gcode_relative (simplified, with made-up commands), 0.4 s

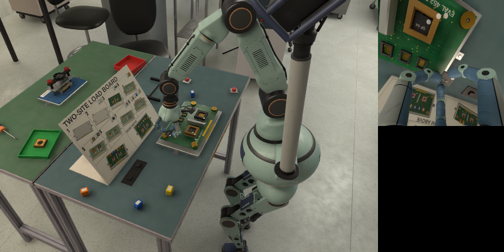R 377 87 75, 1 2 -100, 24 97 2, 20, tips 0 -6 132, 21 11 133, -21 11 133. Base. Camera 106 986 987, 15 -71 -68, -98 -21 1

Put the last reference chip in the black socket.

G91 G1 X-53.8 Y-95.1 Z-0.5 A0.2 B0.3 C2.3 S4.0
